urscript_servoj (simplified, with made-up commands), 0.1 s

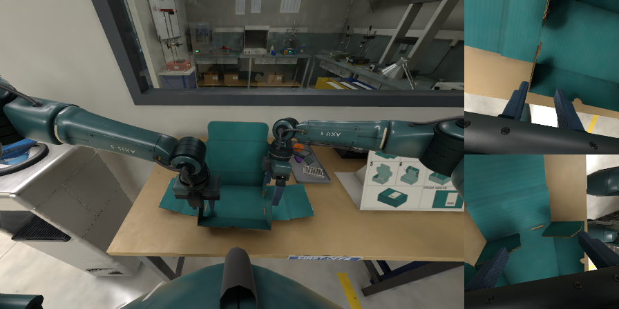R joints 93 31 -106 89 -70 81 -36, 439 -119 102, -29 10 -95, -96 -1 29, 108. L joints 106 31 -114 122 -93 69 -91, 366 95 117, 9 0 -100, -1 -100 0, 41. Torso joints 448. Base. Head 2 40. Camera 113 3 526, 77 2 -64, 3 -100 0
right: servoj([1.6207, 0.5450, -1.8433, 1.5541, -1.2184, 1.4114, -0.6274])
right: rq_move(4)
left: servoj([1.8426, 0.5466, -1.9976, 2.1367, -1.6172, 1.2099, -1.5891])
left: rq_move(160)
set_torso([0.448])
set_base([0.000, 0.000, 0.0000])
set_head([0.0285, 0.6975])

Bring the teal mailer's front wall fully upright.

right: servoj([1.6077, 0.5361, -1.8487, 1.5316, -1.2129, 1.4175, -0.6383])
right: rq_move(1)
left: servoj([1.8232, 0.5995, -2.0366, 2.2438, -1.6786, 1.2049, -1.5265])
left: rq_move(242)
set_base([0.000, 0.000, 0.0001])
set_head([0.0287, 0.6964])
